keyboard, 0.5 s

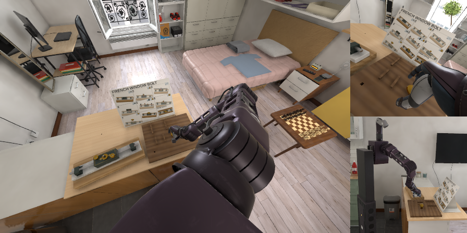R -25 678 321, -27 95 -12, -41 0 91, 36, tips 13 6 104, 12 72 106, 5 37 62, -8 34 55, -18 33 50. Base. Head -48 55. Camera 809, 0 82 57, 100 0 0

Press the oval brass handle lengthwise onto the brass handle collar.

> d31 f26 w26 k1 e8 j3
